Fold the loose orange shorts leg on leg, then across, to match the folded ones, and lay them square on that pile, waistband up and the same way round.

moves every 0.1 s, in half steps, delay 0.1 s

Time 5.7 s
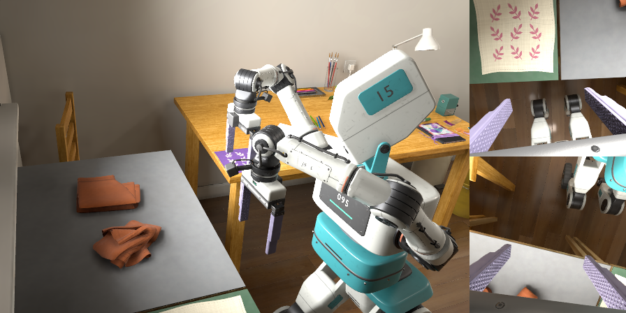C529 R516681564500600500547499412128e547633630 L526686479500600500453500589128e591631443

hold
B500500498
B500500493
B500500485
B500500477
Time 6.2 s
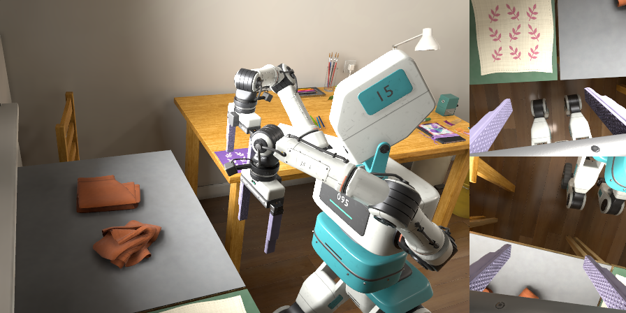C529 R516681566500600500545499410128e549633631 L525686481500600500455500590128e589631444

R500500502 B500500470
B500500463
L499500502 B500500456
B500500449
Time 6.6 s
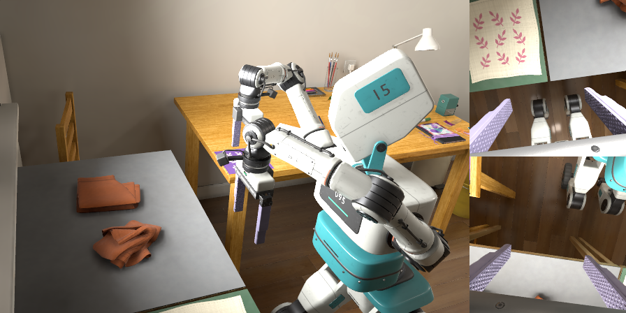C529 R520681578500600500535499406128e560633639 L520686492500600500465500594128e579631448

B500500444
B500500439
R500500502 B500500434
B500500429
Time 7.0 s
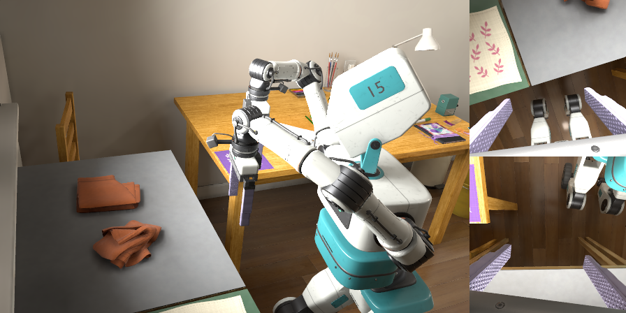C529 R529681593500600499519499402128e574633646 L514686509500600500481500598128e568631455

B500500425
B500500422
B500500420
L500500502 B500500418
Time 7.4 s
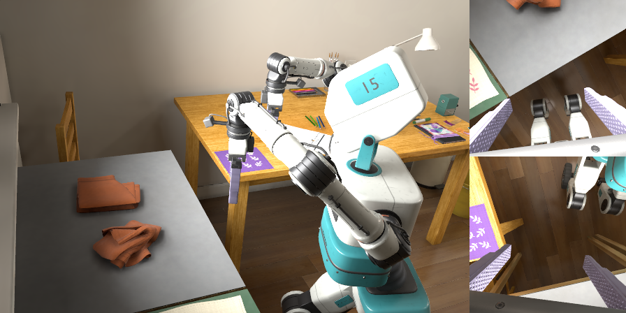C529 R545681613500600499496499400128e601634654 L511686534500600500504500600128e552631469

B500500417
B500500417
B500500417
B500500418
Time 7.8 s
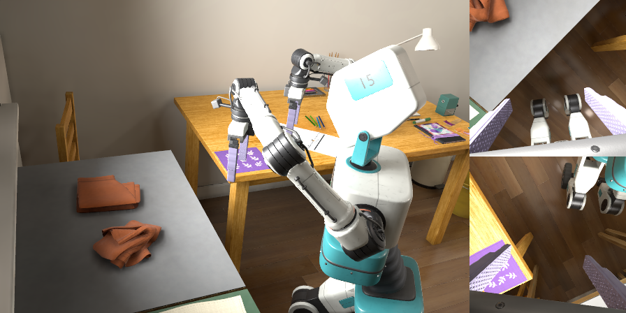C529 R567681630500600499472499404128e631634655 L515686562500600500528500596128e538631488

B500500420
B500500422
B500500425
B500500429
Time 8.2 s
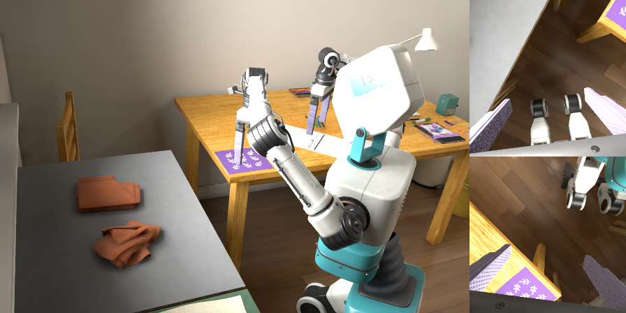C529 R591681640500600499449499414128e660634649 L524686587500600500551500586128e529631510

B500500433
L500500498 B500500438
B500500443
B500500449
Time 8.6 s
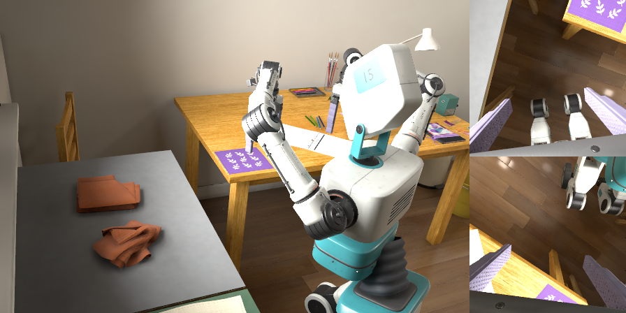C529 R613681644499600499433499426128e683634639 L537686605500600500567500574128e526631529

B500500456
B500500463
R498500499 B500500469
L498500499 B500500476
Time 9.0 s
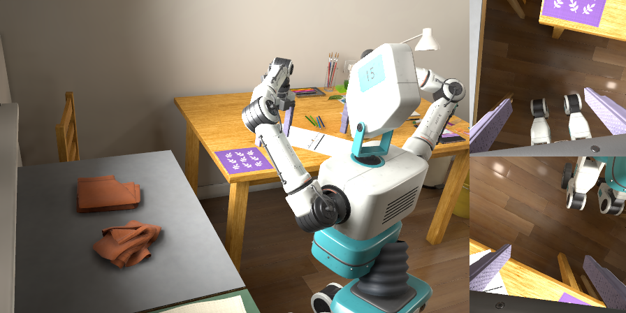C529 R627681644499600499424499435128e697634629 L546686615500600500576500565128e526631543

B500500484
R498500500 B500500492
B504500498
B516500500
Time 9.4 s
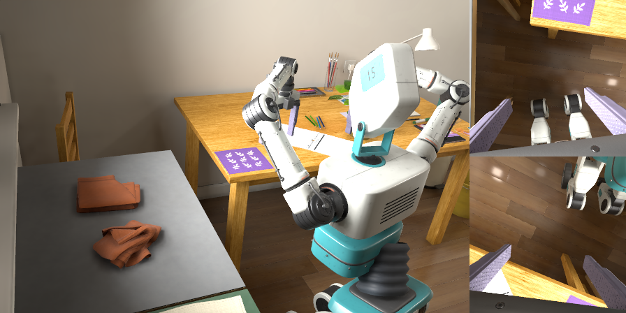C529 R631682644500600499422499438128e702633625 L550686618500600500578500562128e526631547

B532500500
B545500500
B549500500
B544500500
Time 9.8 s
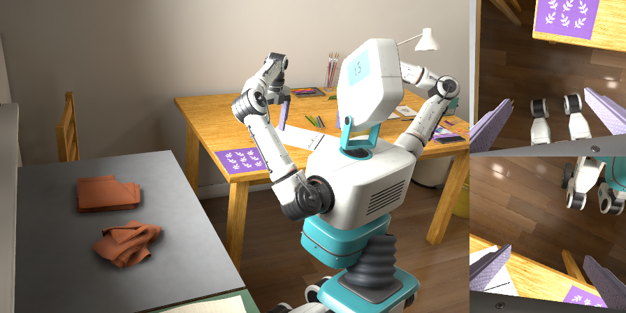C529 R620682658500600500422499438128e691633639 L538686632500600500578500562128e515631561

B532500500
B515500500
B504500503
B501500509
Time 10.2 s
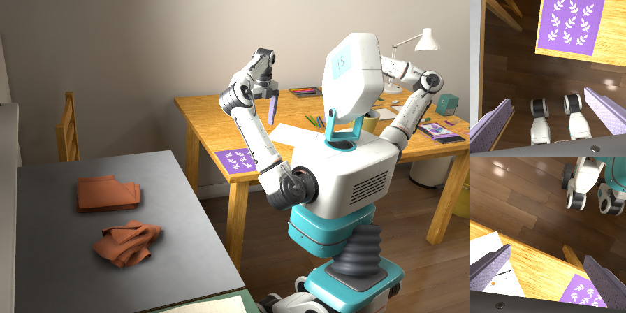C529 R614682665500600499422499438128e685633646 L533686639500600500578500562128e510631568

B504500518
B508500526
R498500500 L498500499 B512500533
L498500499 B514501541
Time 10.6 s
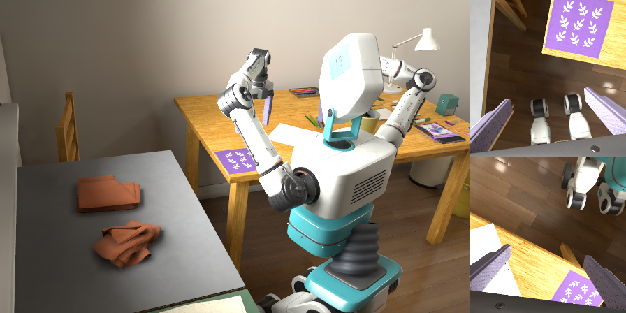C529 R607681667500600500426499433128e679633651 L527686636500600500574500567128e508631565

B517501548
B519501554
R498500500 B520501560
B522501565
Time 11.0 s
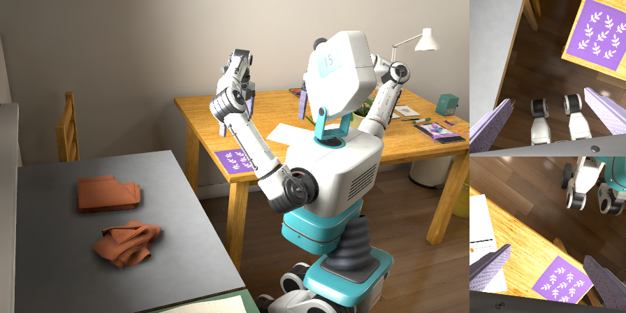C529 R581682672500600499438499421128e653633670 L508686627500600500562500579128e501631553

L500500498 B524501570
B525502574
B526502578
B527502580
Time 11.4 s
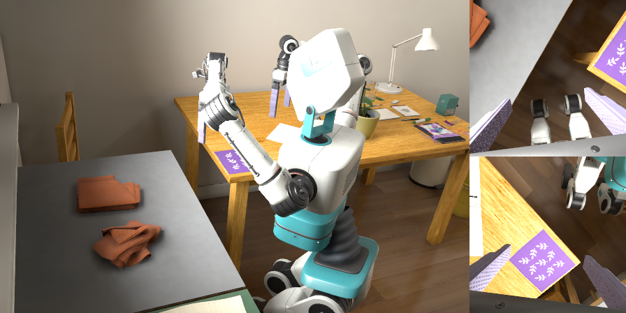C529 R552682671500600499455499411128e628633682 L489686613500600500545500589128e498631542

B527502582
B527502583
R500500498 L500500498 B528502583
B528502582
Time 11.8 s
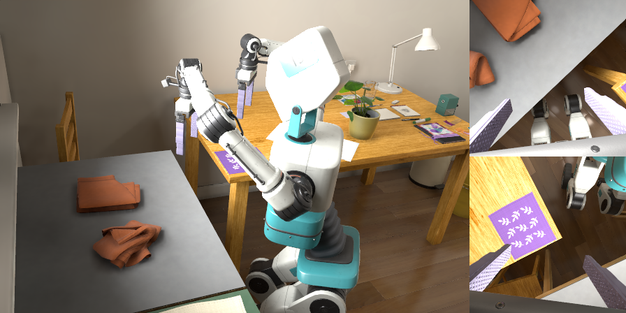C529 R517681663500600499478499402128e588633692 L470686591500600500522500598128e496631524

B527502581
B526502579
B525502575
B524502572
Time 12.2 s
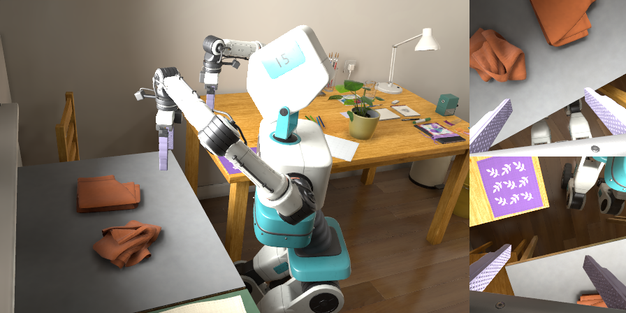C529 R481682644501600500505500400128e537633690 L455686562500600500495500600128e499631502

B523502568
B521501563
B519501557
L500498502 B517501550
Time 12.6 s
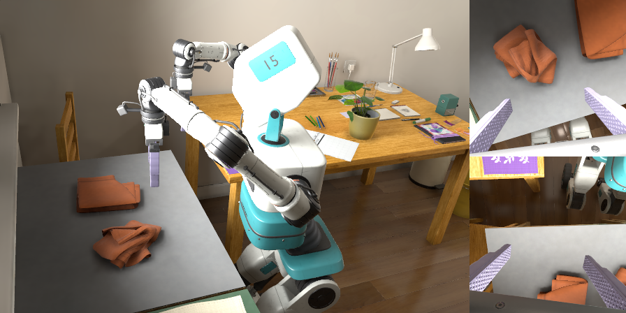C529 R462682627501600500522500403128e512633684 L450686542500600500478500597128e503631492

B515501544
R500500502 B512500537
L500500502 B510500530
B507500522
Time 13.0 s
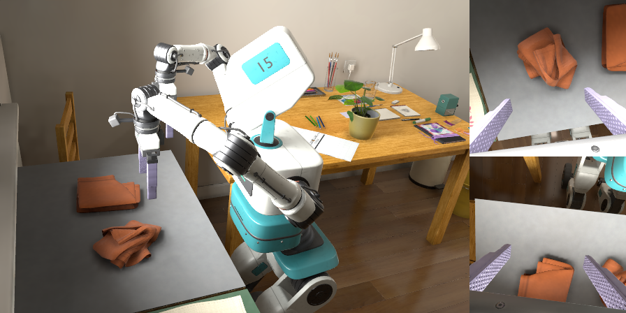C529 R450682613501600500535500406128e491633675 L449686527500600500465500594128e509631484

B505500514
R502500501 L500500502
hold
hold
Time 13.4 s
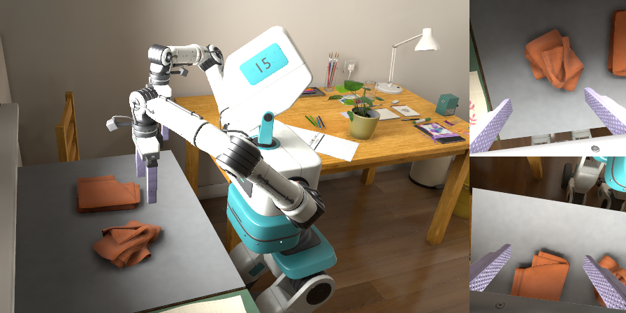C529 R447682609500600500538500407128e484633671 L449686523500600500462500593128e510631481

hold
hold
L499512494500514500496
L496526491500530500491
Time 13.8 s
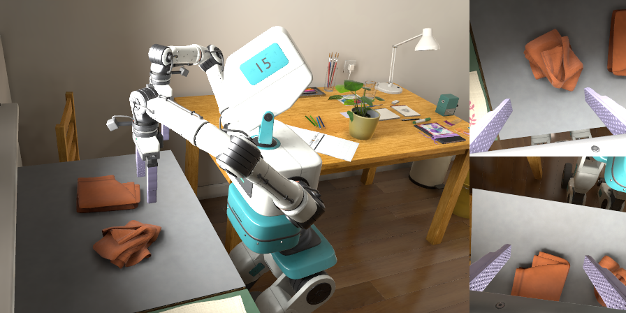C529 R447682609500600500538499407128e484633671 L449686523500600500466500594128e510631481

L495532487500536500500
L495530489500534500487
L495528487500534500500
L497530486500534500495e496514484
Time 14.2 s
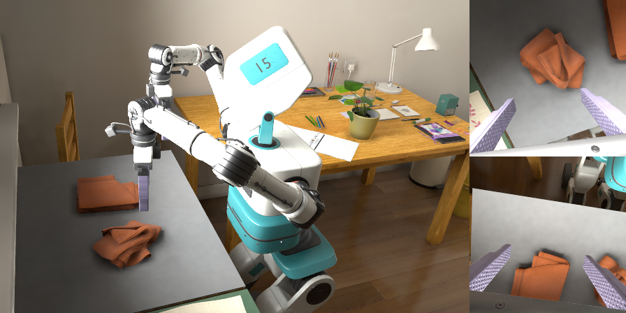C529 R447682609500600500538499407128e484633671 L448692521500600500488500599115e509635478

L497530488500534500500
L495530489500534500496
L495530487500534500500
L495530489500534500496
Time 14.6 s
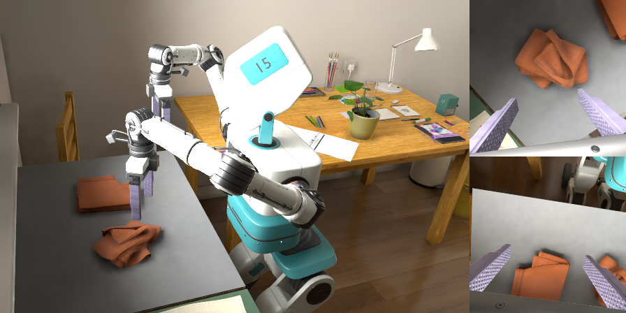C529 R447682609500600500538499407128e484633671 L447699518500600500515500599106e507638474

L495528489500536500500
L495530487500534500495
L497530486500534500500e499514488
L497530488500534500496
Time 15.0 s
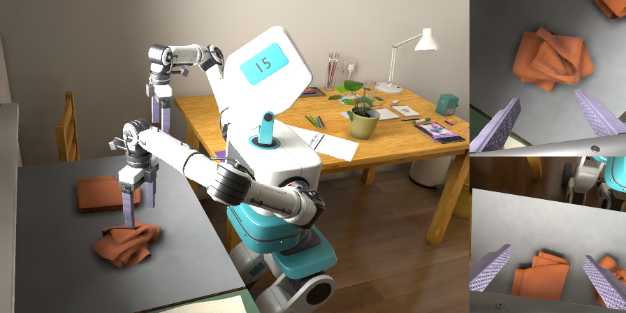C529 R447682609500600500538499407128e484633671 L446706515500600500540500592097e506643471

L495528489500534500500
L495530487500534500495
L495530487500534500500
L495530489500534500496
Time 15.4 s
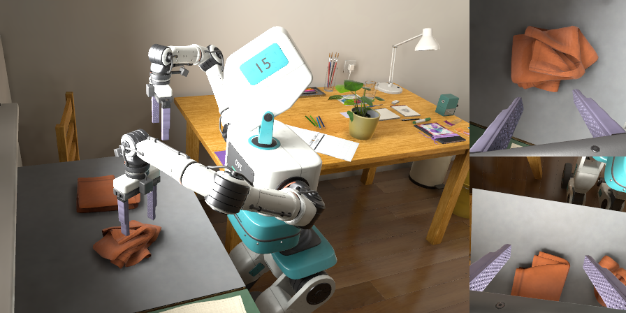C529 R447682609500600500538499407128e484633671 L445712513500600500563500578088e505647468

L495530489500534502500
L495530489500534502495e500514490
L495528489500534500500
L497528488498534500496
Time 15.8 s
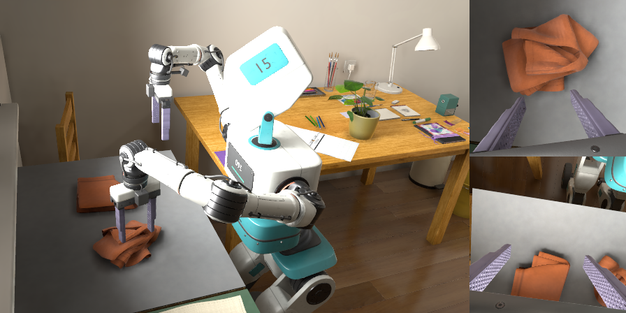C529 R447682609500600500538499407128e484633671 L444719510500600500583500556079e504652465

L497530486500534500500
L495528489500532500500
L496518493500520500500
hold
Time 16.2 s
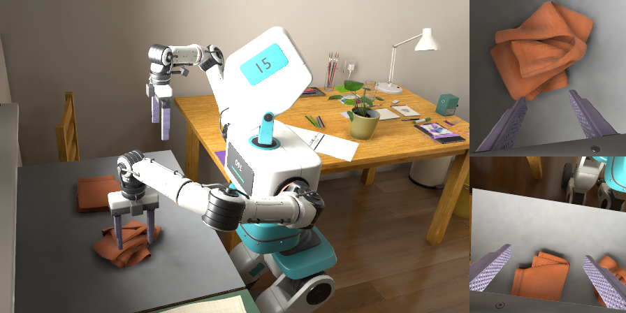C529 R447682609500600500538499407128e484633671 L443725508500600500593500537075e504657463

hold
hold
L512514514500496500486
L525528527500492500473
L531534532500490500500
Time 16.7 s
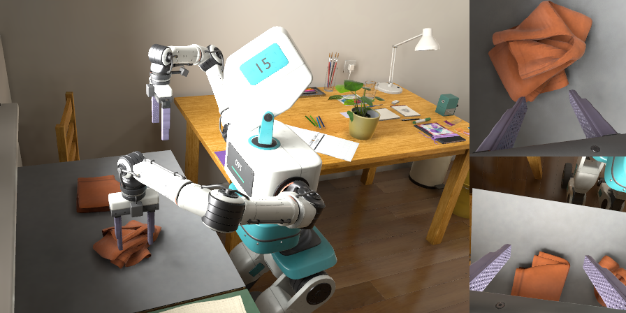C529 R447682609500600500538499407128e484633671 L444726509500600500593500538075e504657463

L528534528500492500500e500500500
L517536520500496500500
L507534513500498500500
L502534508
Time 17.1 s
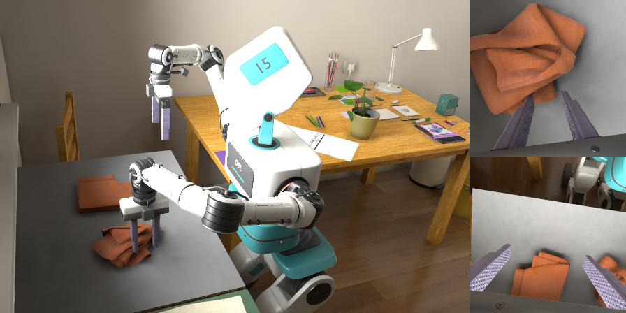C529 R447682609500600500538499407128e484633671 L450734515500600500590500543048e503659463

L501532506
L501526504
L500516500
L500512500
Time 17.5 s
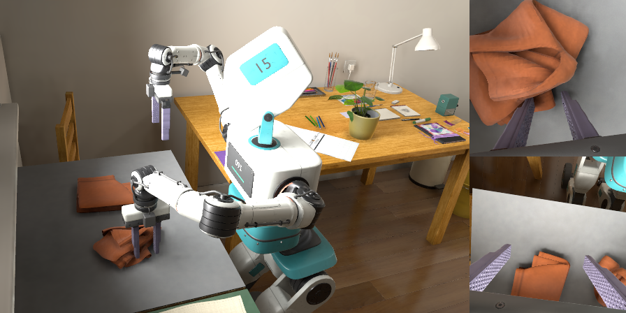C529 R447682609500600500538499407128e484633671 L450740516500600500590500543048e502661463

L500512500
hold
hold
L500508500501500498490
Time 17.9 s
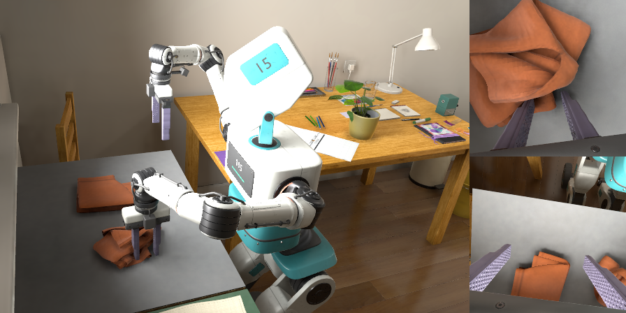C529 R447681609500600500538499407128e484633671 L450741516499600500590501543048e502662463

hold
hold
hold
hold
L504508501
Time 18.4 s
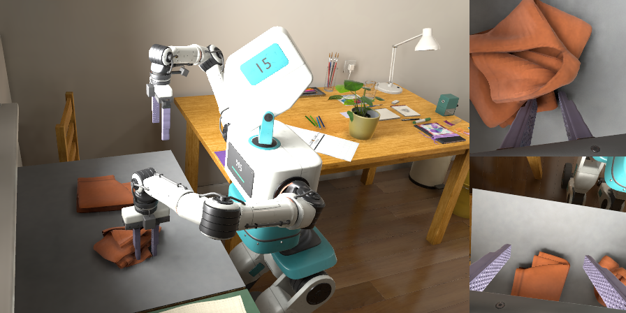C529 R447682609500600500538499407128e484633671 L449741516499600500590501544038e502662463

L504508501500500498491
hold
L504508501501502496497
L504508501501502496500
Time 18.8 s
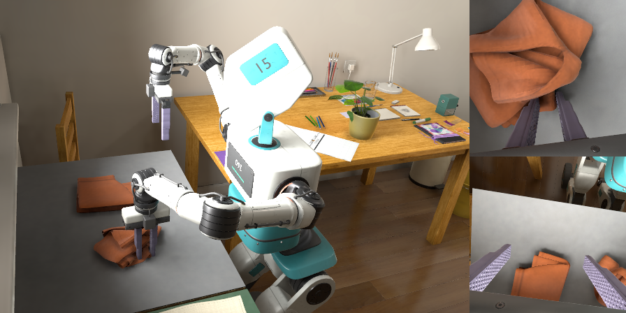C529 R447682609500600500538499407128e484633671 L449741516498600500590502544030e502662463

L504508501501500496490
L504508501500500498490
hold
hold
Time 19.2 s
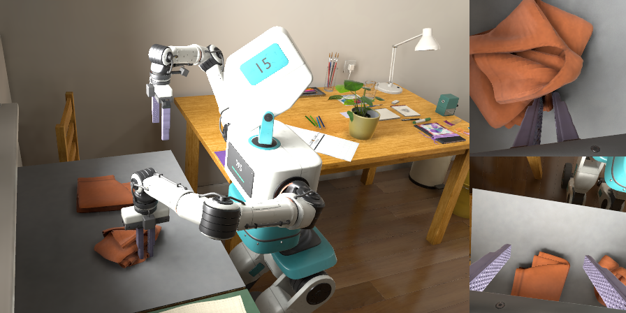C529 R447682609500600500538499407128e484633671 L449741516498600500590502544018e502662463

L504508501501500496491
hold
hold
hold
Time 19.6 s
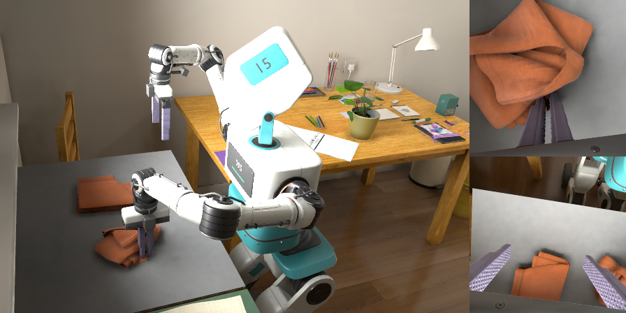C529 R447682609500600500538499407128e484633671 L449741516499600500590501544009e502662463

L504508501500502498495
hold
hold
L504508501501500496500
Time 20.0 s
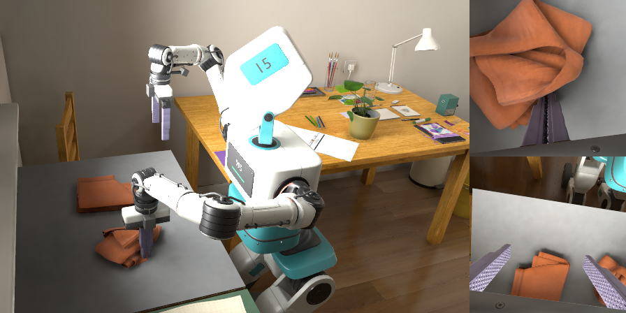C529 R447682609500600500538499407128e484633671 L449741516498600500590502543003e502662463

hold
L504508501500500498490
L504508501500500498500
hold
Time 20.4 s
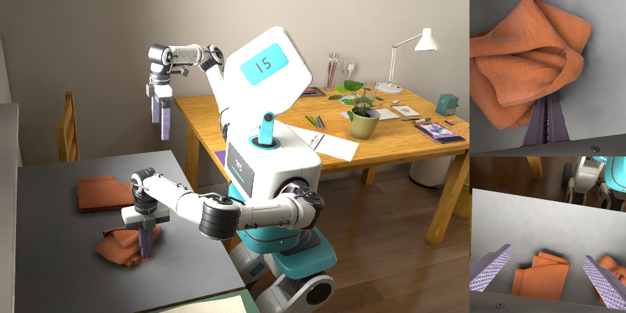C529 R447682609500600500538499407128e484633671 L449741516499600500590501543003e502662463

hold
hold
L503490497500498498500
L505474495500496498500e506482500
L504462493500496498500e510476500
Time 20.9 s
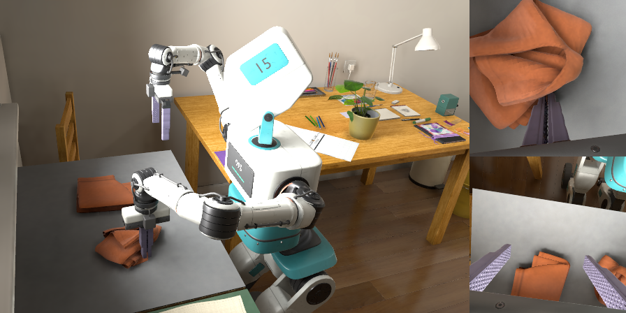C529 R447682609500600500538499407128e484633671 L450741516499600500590501544003e502662463

L502458493500494498500e510476500
L501454496503486497500
L499450496505478495500
L500448498505474495500
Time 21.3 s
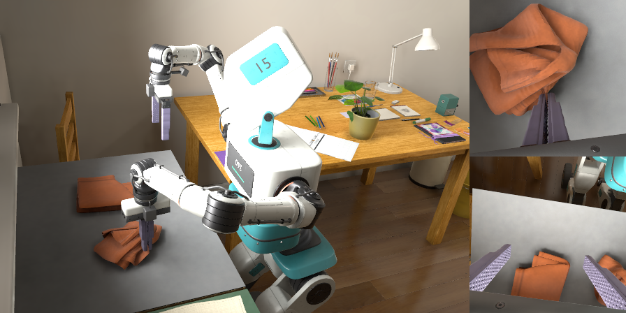C529 R447681609500600500538499407128e484633671 L450730514501600501586498551003e504656462

L500448500505472495500
L500450498505472495500
L498450499505474495500
L498450499505474495500e506476509
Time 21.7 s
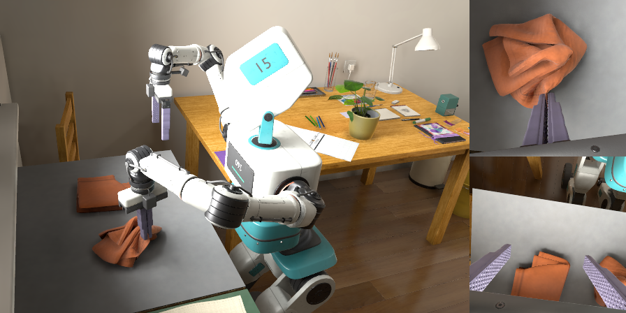C529 R447682609500600500538499407128e484633671 L450719514504600506573493567003e506652463

L500450498504474493500
L500450498504474493500
L498450500505474495500
L499452502507474496500
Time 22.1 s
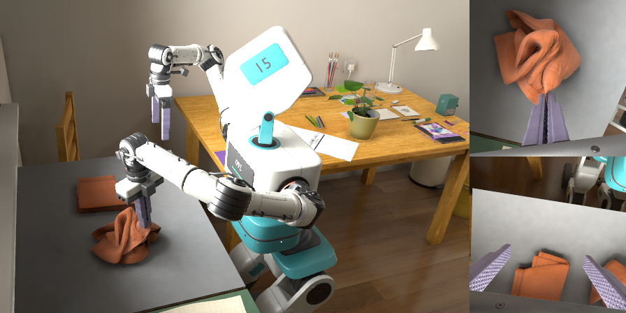C529 R447682609500600500538499407128e484633671 L450710514507599510560488579003e507649465

L497456505512474497500
L495458503514474497500
L495456505514474497500
L496456507512474497500e514484499
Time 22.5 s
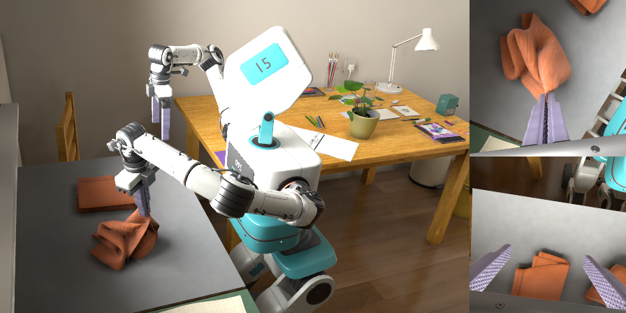C529 R447682609500600500538499407128e484633671 L449700514507598519544480588003e508647464

L495456505512474499500
L495456505514474499500
L495456505514474497500
L495456505514474497500
